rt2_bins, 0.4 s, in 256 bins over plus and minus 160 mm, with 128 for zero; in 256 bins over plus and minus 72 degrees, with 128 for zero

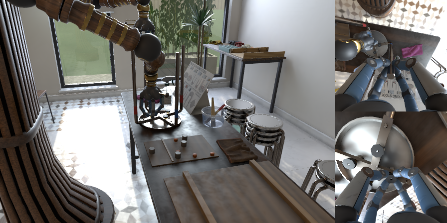R 572 139 68, 0 1 -100, -100 5 0, 24, tips 0 -21 177, 22 -1 177, 1 22 177, -21 1 178. L 571 314 423, 0 0 -100, -82 57 0, 14, tips 0 16 179, 17 0 179, 0 -17 180, -17 0 179. Base. Camera 301 -1199 685, 24 88 -40, 96 -26 1

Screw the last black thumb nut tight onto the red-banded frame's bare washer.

0 128 128 128 128 128 53 243 128 128 128 128 128 128 128 128 128 128 128 128 128 128 128 128 128 128 255 128 128 128 128 128 128 128 128 129 128 128 128 128 128 128
